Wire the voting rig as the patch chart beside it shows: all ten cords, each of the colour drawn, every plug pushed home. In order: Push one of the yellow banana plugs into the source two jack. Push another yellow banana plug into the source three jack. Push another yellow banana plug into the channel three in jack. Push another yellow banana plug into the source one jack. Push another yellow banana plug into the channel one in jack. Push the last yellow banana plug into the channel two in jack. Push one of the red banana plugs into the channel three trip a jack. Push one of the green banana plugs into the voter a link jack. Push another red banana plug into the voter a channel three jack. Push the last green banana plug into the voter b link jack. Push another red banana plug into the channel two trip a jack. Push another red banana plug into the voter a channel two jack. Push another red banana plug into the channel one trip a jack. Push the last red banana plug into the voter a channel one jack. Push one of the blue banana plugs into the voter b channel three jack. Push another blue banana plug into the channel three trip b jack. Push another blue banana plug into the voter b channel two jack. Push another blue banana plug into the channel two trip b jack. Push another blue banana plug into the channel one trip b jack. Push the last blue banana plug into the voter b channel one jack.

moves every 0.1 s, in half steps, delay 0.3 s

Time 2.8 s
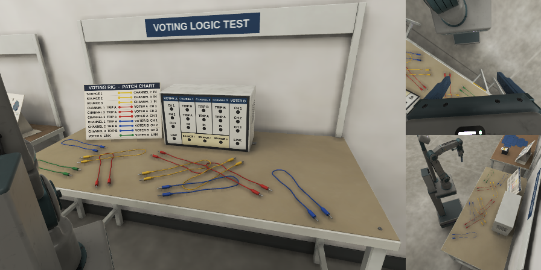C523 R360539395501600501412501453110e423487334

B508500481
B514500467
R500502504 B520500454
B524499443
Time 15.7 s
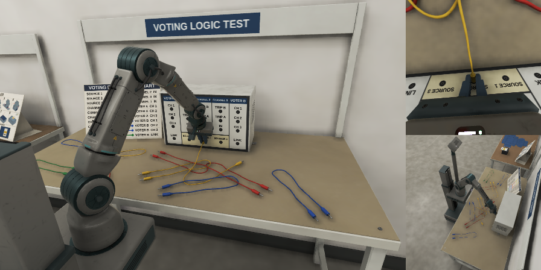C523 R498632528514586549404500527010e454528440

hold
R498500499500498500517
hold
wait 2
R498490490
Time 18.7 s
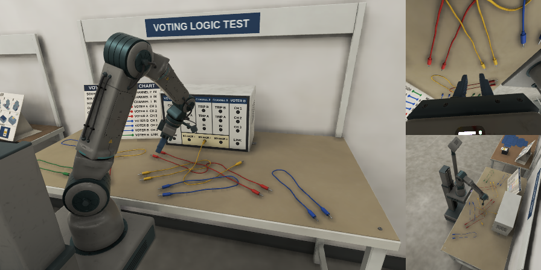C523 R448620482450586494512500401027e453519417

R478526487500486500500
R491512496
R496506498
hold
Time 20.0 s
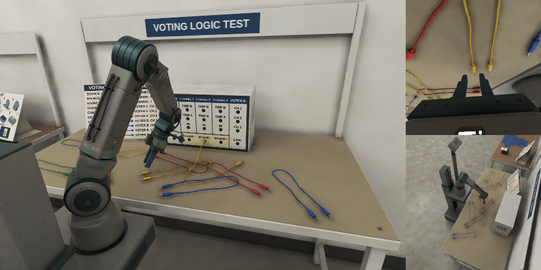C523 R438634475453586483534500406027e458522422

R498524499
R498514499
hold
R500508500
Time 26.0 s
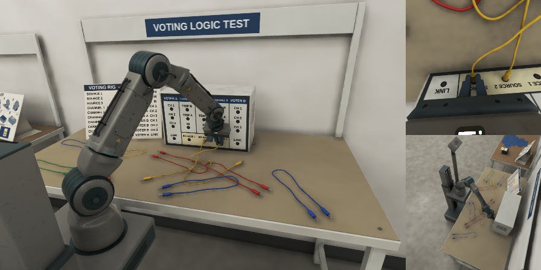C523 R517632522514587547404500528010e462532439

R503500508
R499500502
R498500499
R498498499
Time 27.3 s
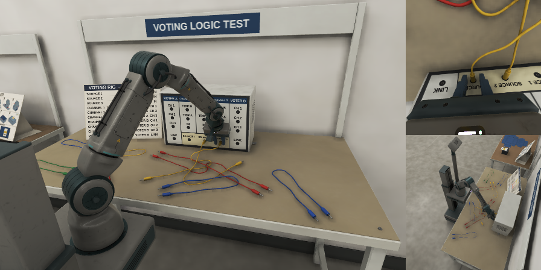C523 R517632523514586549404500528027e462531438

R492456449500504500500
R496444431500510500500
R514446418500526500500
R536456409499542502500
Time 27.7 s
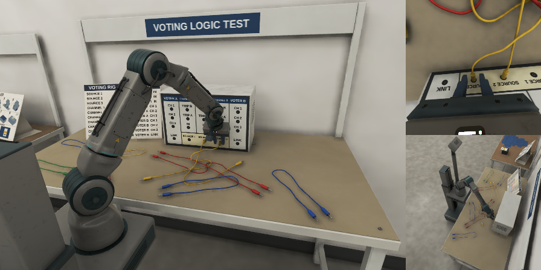C523 R516628517514586549404500528027e460528433

R556474405497556501500
R565494405497562501500
R564516420497556501500
R558538446499544502500
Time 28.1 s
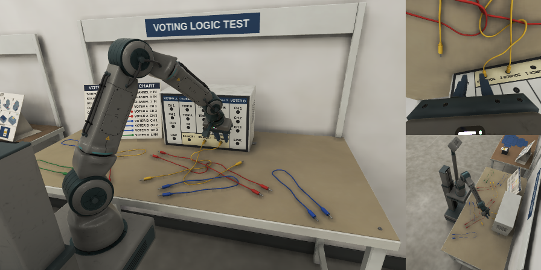C523 R522619500526586543415500552027e450520426

R544542475500526500500
R526530493498512499500
R509514500
R503506504
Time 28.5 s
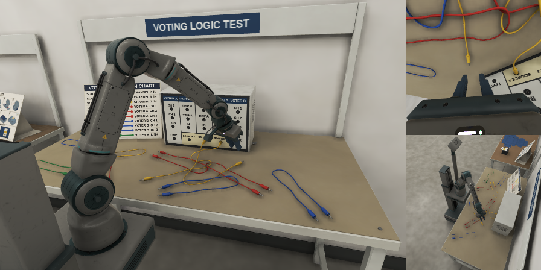C523 R534624488537587533435499576027e451522430

hold
hold
R500500500
hold
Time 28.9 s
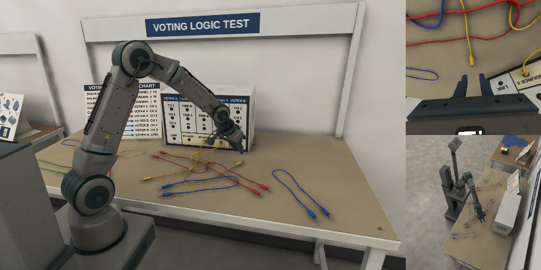C523 R535626489538587532436500577027e452523432

hold
R498514499
R499532497
R500546496500498500500
R500550496
R499546497
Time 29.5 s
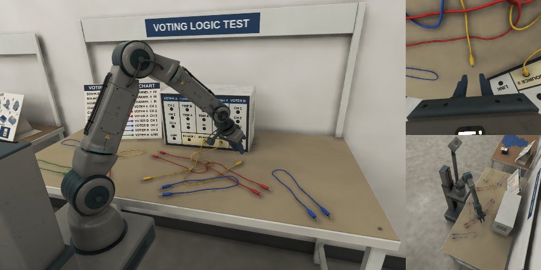C523 R535628489538587532436500577027e454524432

R500540500
R500530500
R500522500
R500512500
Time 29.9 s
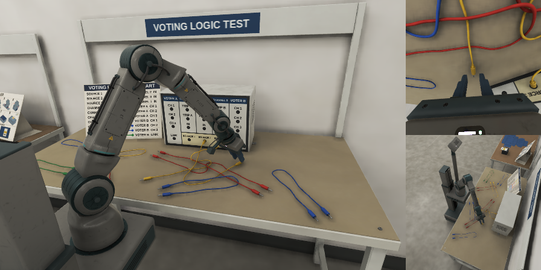C523 R535637488538587532435500576027e459527433

R500506500
R500506500
hold
hold
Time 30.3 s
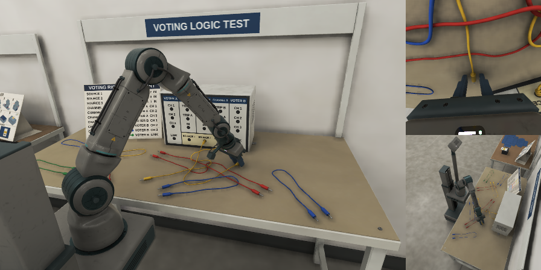C523 R535640488538586532435501576027e460528434

R500506500499500502473
hold
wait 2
R499494502
R499470502
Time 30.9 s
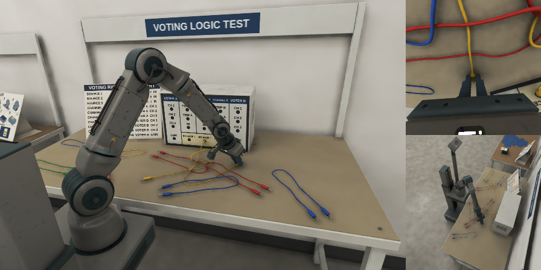C523 R535640488538587532435501576010e460528434

R495440502502498501500
R487418503503494499500
R473414509501482498500
R454416522500466500500
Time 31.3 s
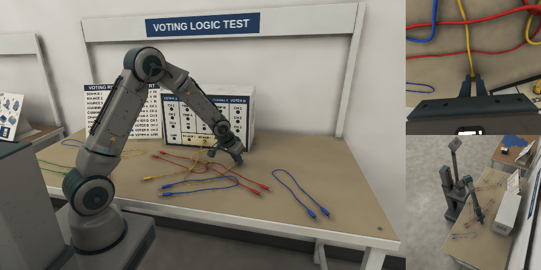C523 R534635488537587532435500576010e457526432

R434426534500452500500
R420442543500444500500
R421464552500442500500
R433482563500446500500
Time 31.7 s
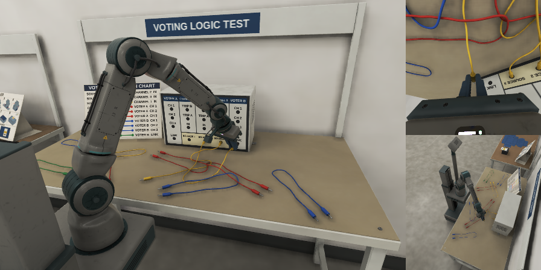C523 R526619492531586540421500561010e450519424

R461496570502460501500
R489508571502480501500
R506512556
R507508535500500500500
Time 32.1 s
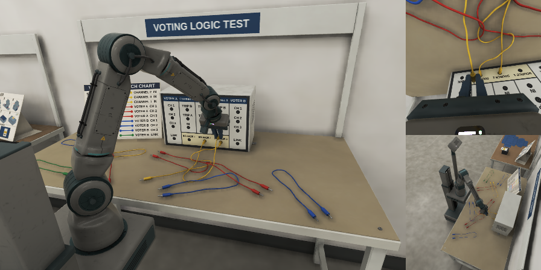C523 R513614503515587548404501529010e450519421

R504502515
R502502505
hold
R502500501
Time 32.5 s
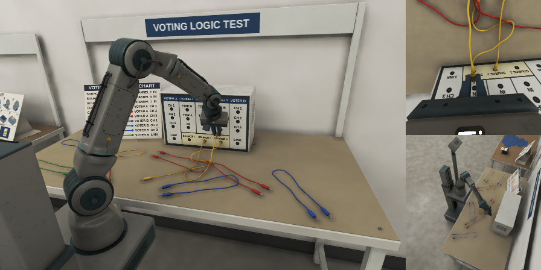C523 R514615511514587548404500527010e453522426

hold
hold
hold
R504498511500498500500
R507498521
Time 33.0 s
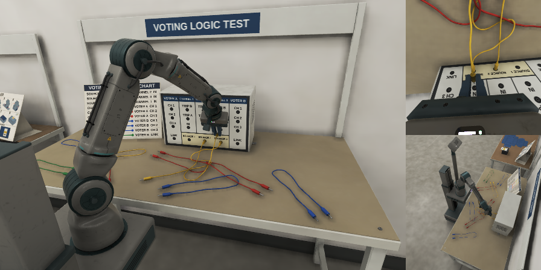C523 R514616512514586548404500527010e454522427

R508500529
R508500529
R507500526
R506502523
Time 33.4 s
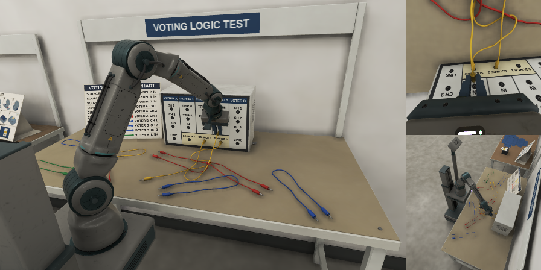C523 R515616515513587548403500526010e455523429

R505504521
R505500521
R506498523
R507500526
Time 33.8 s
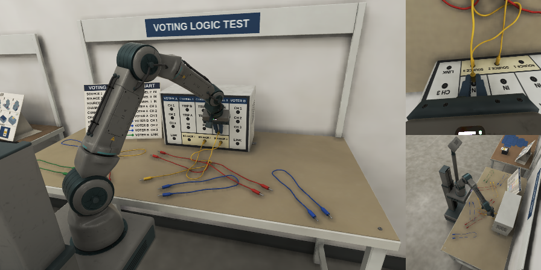C523 R516616520513587548403500526010e456525432

R506500523
R508500524
R506500523
R505500516
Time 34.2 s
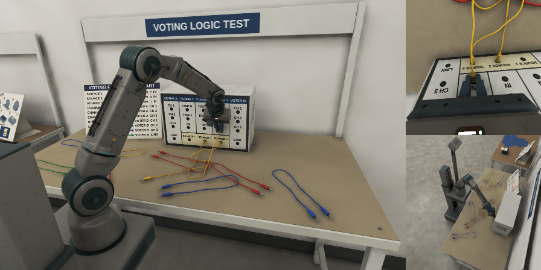C523 R517616522513587547403500526010e457527435

R503500508
R502500501
R501500498
R499500497
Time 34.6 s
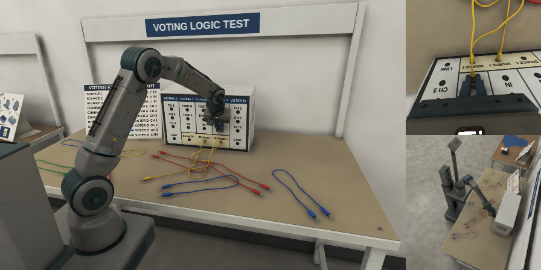C523 R517616523513587547403500526010e458527435

hold
hold
R498498499500500500517
hold
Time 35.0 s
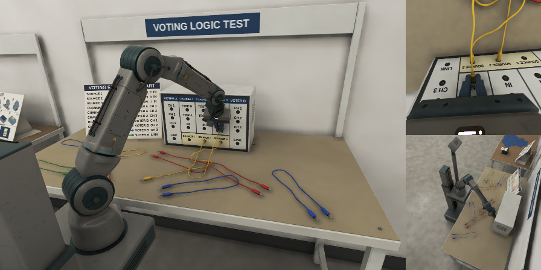C523 R517616523514586548404500526010e457527434

hold
hold
R499498497
R494484481
R486468464500498500500
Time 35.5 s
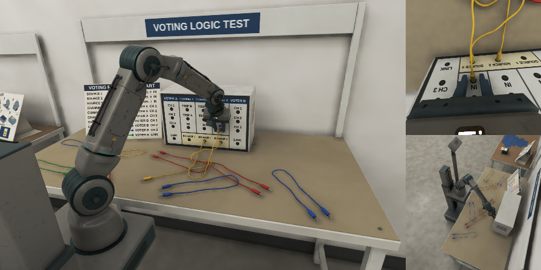C523 R517616523514587548404500526027e457527434

R466456452500490500500
R441456453500480500500
R412470465500468500500
R396486480500460500500
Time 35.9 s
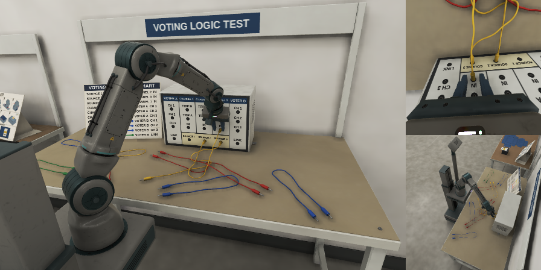C523 R514610517512586549403500524027e453523429

R387500493499454502500
R385504498499452502500
R382506499499452502500
R379506500500452500500
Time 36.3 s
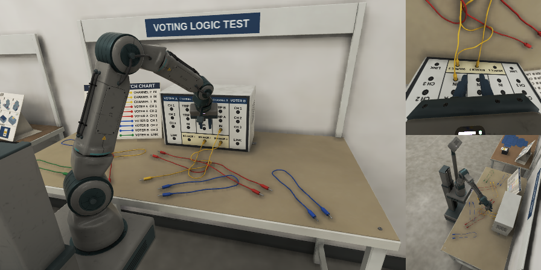C523 R495606511500586550400500499027e446517420

R382506499500452500500
R382506499500450500500
R384506500499450502500
R382508499499452502500
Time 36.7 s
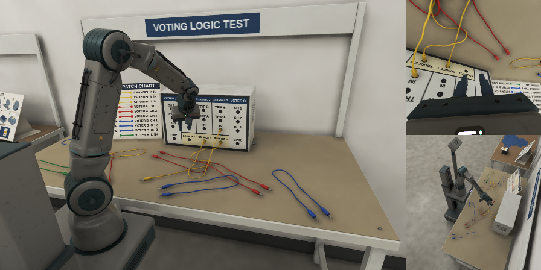C523 R471608511484587547406500466027e440515417

R383510498500452500500
R383510498500452500500
R383510498500452500500
R385512498499452502500
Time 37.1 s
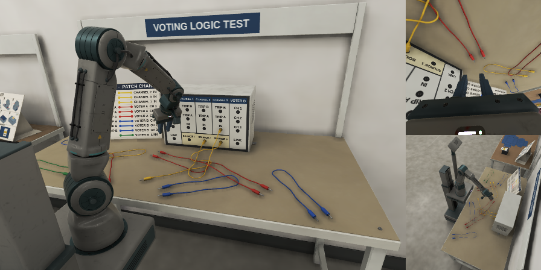C523 R448609510469587539422500437027e436514417

R385514498499452502500
R385514498500452500500
R385514498500452500500
R383514498500452500500
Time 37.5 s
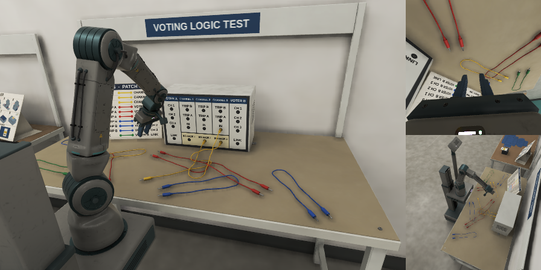C523 R425612510457587526447500415027e435514421

R385516498499452502500
R386516497500452500500
R386516497500452500500
R386516497502452501500
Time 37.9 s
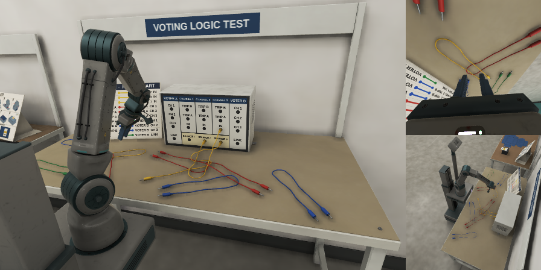C523 R401615509451587510478500402027e436517428

R387520498501456503500
R394524497499458502500
R409532495500468500500
R429536494500478500500
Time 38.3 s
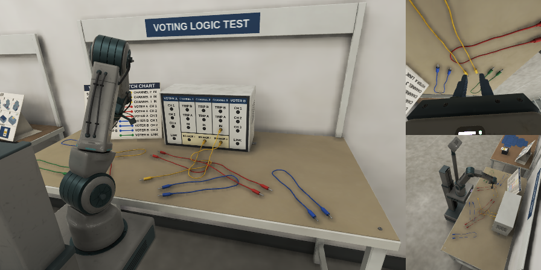C523 R379618508450587494511500401027e435522441

R459530493
R481518497500496500500
R496508500
R498504499
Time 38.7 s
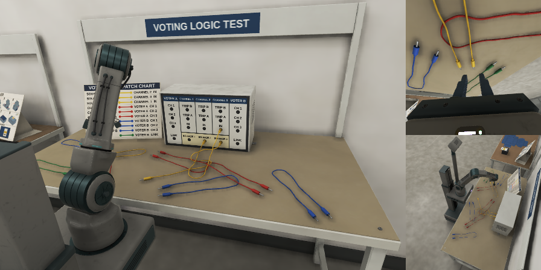C523 R364625507452587485528499404027e431527452

hold
hold
hold
R496514498
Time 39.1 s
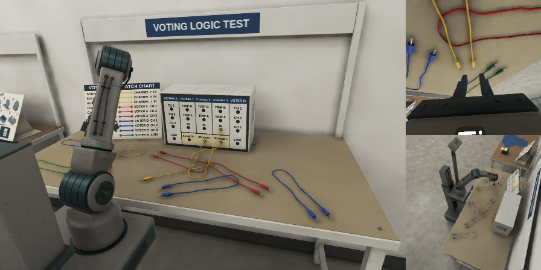C523 R363626506452587485528500404027e431528452

R495532497
R491546496500502500500
R490550497
R491546496
R494540499
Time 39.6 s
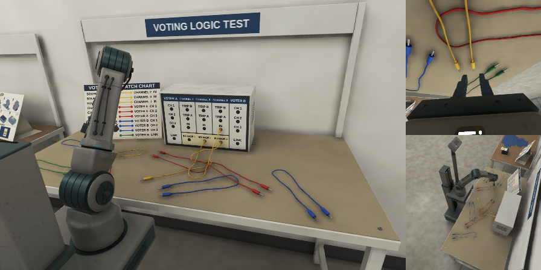C523 R362630506452587485528500404027e431530455

R496530498
R498522499
R500514500
R500508500
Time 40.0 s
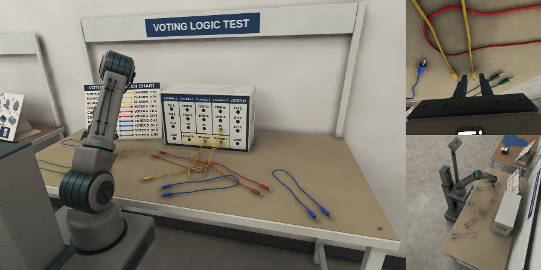C523 R361639506452587486528500404027e431534460

hold
hold
R500508500500500500473
hold
hold
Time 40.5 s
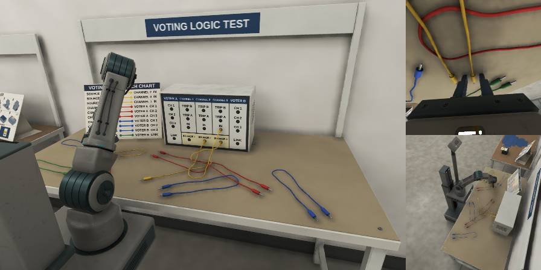C523 R361641505452587486528500404027e431534460

hold
R501496503
R502472501
R514446503500506500500
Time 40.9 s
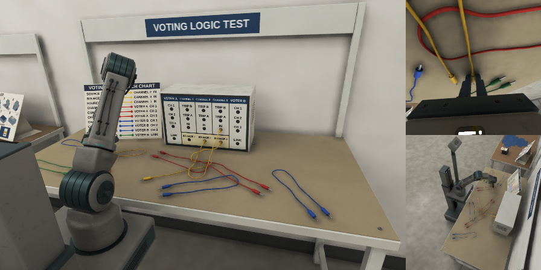C523 R361641505452586486528500404010e431534460

R535430502500516500500
R562440506500532500500
R586458507500546500500e514454422
R604476507500556500500e512458421
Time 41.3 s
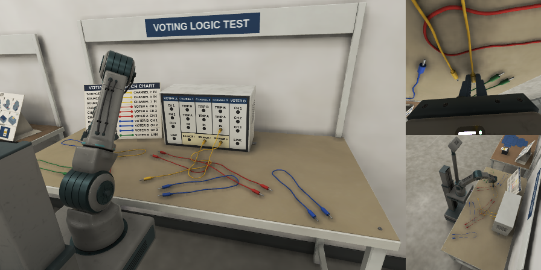C523 R362634506452587488525500403010e432529454

R610484508500560500500
R613488507498560499500
R613490507498560499500
R613492507500562500500
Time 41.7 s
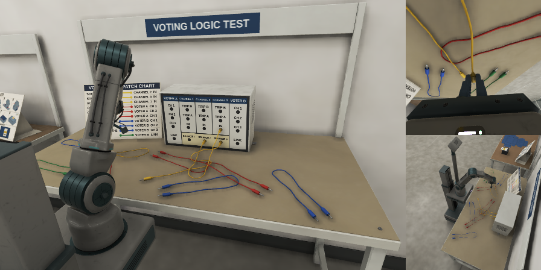C523 R380626507450587504493500400010e435521438

R612492509500562500500
R615494508500562500500
R615496508500560500500
R613496507500562500500
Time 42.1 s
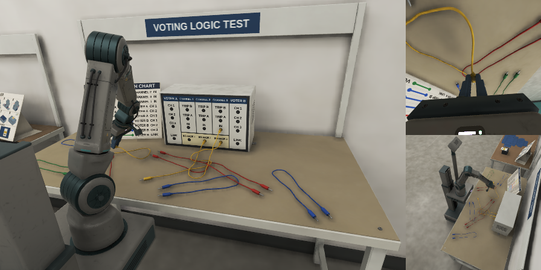C523 R402624509456586524452500412010e435516427

R613498507498562499500
R613500507499562497500
R615502506501560498500
R614502505501560498500
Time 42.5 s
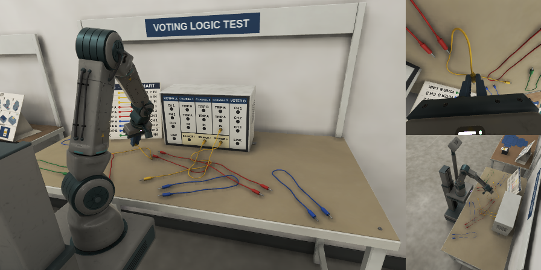C523 R425623511469586540420499440010e434514421

R614502505500562500500
R613504507500562500500
R611506506500560500500
R600514510501554498500
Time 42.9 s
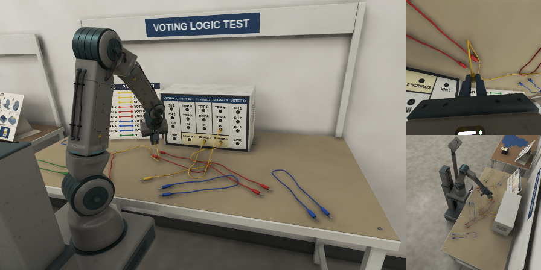C523 R447623512489586549402500478010e435514421

R582528514501544498500
R557538524498528499500
R535538537498514499500
R519528538
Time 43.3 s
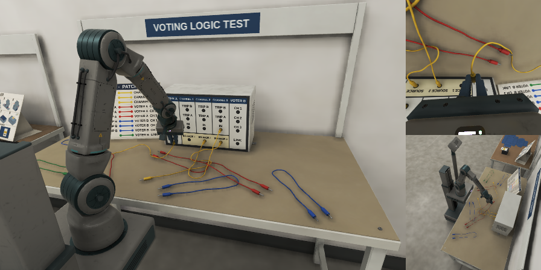C523 R468625514509586550402499518010e436516427

R509516527
R505504513
hold
R500500504
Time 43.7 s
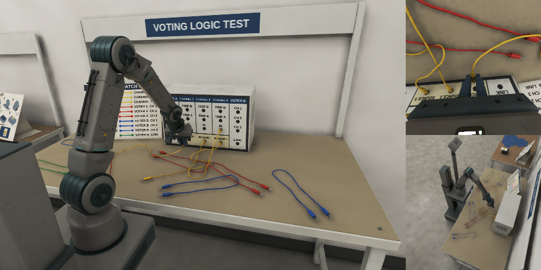C523 R475632521514587548404500527010e439520436

hold
hold
hold
R502498510
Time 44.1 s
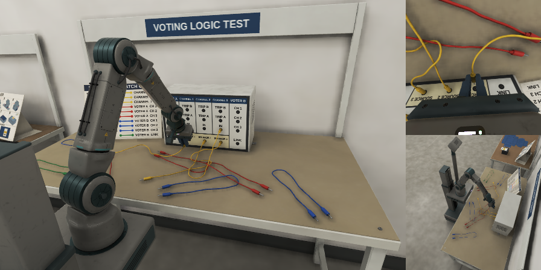C523 R476632523514587548404500527010e439521437

R505496522497498501500
R505496530
R508498529497498501500
R507500526
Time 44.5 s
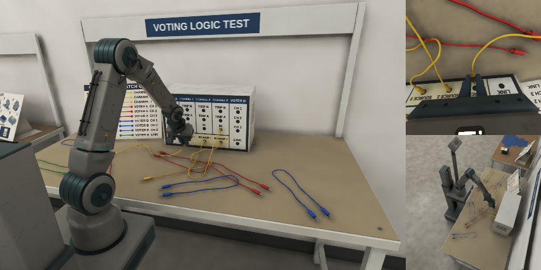C523 R476632524513587548404500526010e439521438

R507502521
R505502521
R505500521
R505500525
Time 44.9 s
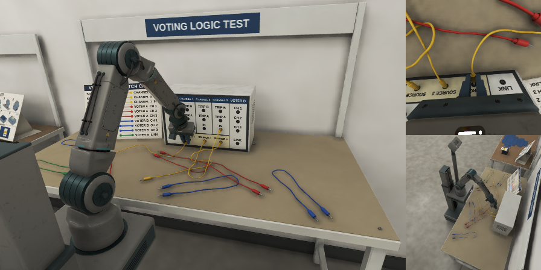C523 R477632530512588546403500525010e440524442

R506500528
R505500525
R506500528
hold
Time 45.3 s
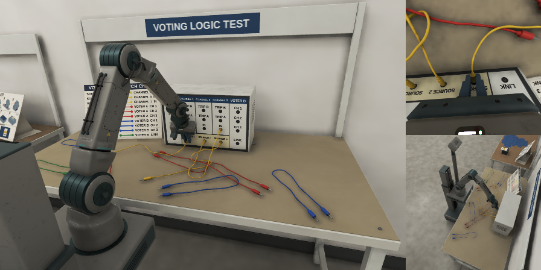C523 R478632533512588546403500526010e440525445

hold
R502500510
R500500504
R497500501
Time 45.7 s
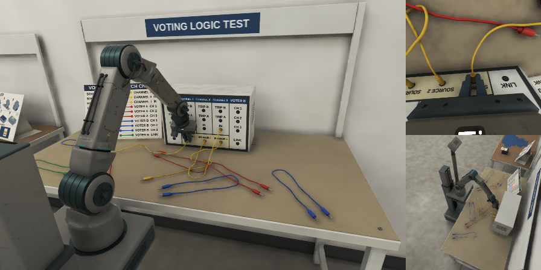C523 R479632534512589545403500526010e440526446

R497500501
R497498501
hold
hold
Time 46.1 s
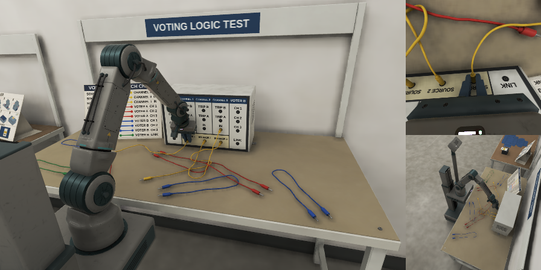C523 R479632534513588546403500526010e440525445

R497498501502500501517
hold
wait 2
R498492490
R494476472
